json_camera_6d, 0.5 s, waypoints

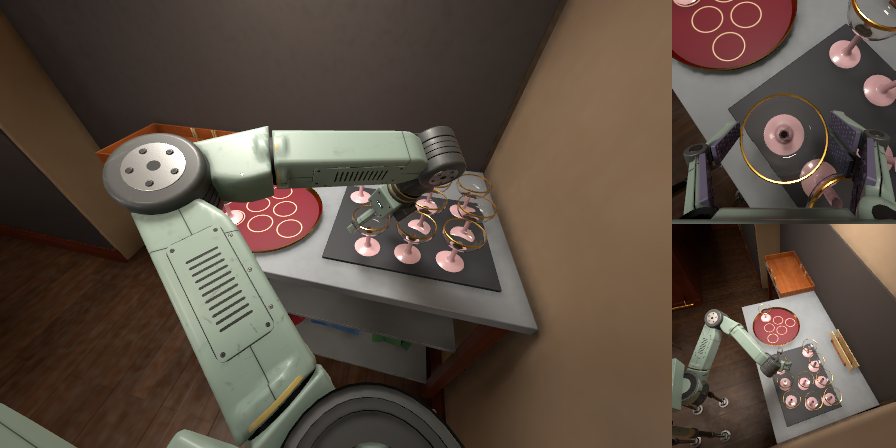R 81 -11 592, -30 37 88, 79 -42 45, 102. Camera 508, 0 -72 -69
{"arm": {"position": [0.081, -0.011, 0.592], "rotation": [-0.538, -0.827, 0.162, 0.788, -0.425, 0.446], "gripper": 0.102}}

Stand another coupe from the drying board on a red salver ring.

{"arm": {"position": [0.081, -0.011, 0.593], "rotation": [-0.539, -0.826, 0.163, 0.788, -0.426, 0.445], "gripper": 0.086}}
